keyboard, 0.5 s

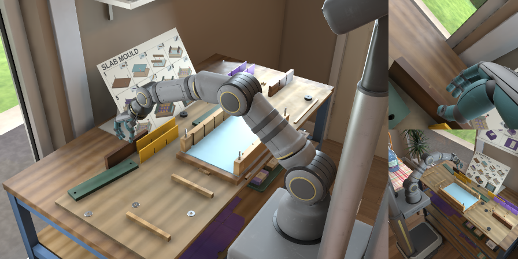R -225 798 1134, 1 100 0, -82 0 57, 26, tips 12 20 105, 18 58 105, 3 59 105. Base. Camera 879, 0 56 83, 100 1 0

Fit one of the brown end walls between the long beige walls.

> f24
